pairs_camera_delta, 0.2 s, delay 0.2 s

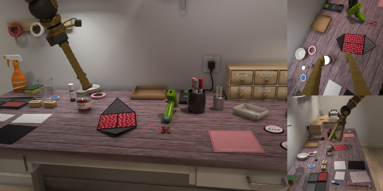R -253 -66 1074, 31 78 55, 39 42 -82, 100. Camera 422, -5 -95 -31

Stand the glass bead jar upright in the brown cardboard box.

position x=-28 y=+3 z=+42 rotation rx=-3.3 ry=-11.5 rz=-11.8
